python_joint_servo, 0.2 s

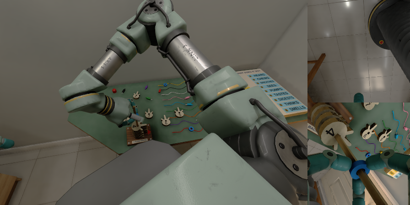R joints 106 12 -114 119 -117 121 -25, 357 -143 168, -5 -57 -82, -7 -82 57, 21, tips 0 -19 132, 17 9 133, -15 9 132. L joints 125 54 -94 126 -101 120 -58, 348 242 339, 0 0 -100, 0 -100 0, 142, tips 0 82 147, 71 -41 147, -71 -41 147. Torso joints 328. Base. Head -34 50. Camera 89 -41 598, 53 -36 -77, -56 -83 0
right.servo_j([1.844, 0.206, -1.984, 2.081, -2.050, 2.121, -0.443])
right.gripper.move(0.021)
right.move_thumb(0.000, -0.019, 0.132)
right.move_index(0.017, 0.009, 0.133)
right.move_middle(-0.015, 0.009, 0.132)
left.servo_j([2.174, 0.943, -1.642, 2.194, -1.759, 2.100, -1.013])
left.gripper.move(0.142)
left.move_thumb(0.000, 0.082, 0.147)
left.move_index(0.071, -0.041, 0.147)
left.move_middle(-0.071, -0.041, 0.147)
torso.move(0.328)
base.move(0.000, 0.000, 0.000)
head.move(-0.599, 0.877)

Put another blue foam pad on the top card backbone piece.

right.servo_j([1.775, 0.187, -2.025, 2.065, -2.102, 2.082, -0.398])
right.gripper.move(0.006)
right.move_index(0.012, 0.005, 0.130)
right.move_middle(-0.012, 0.007, 0.130)
left.servo_j([2.174, 0.943, -1.642, 2.194, -1.759, 2.100, -1.014])
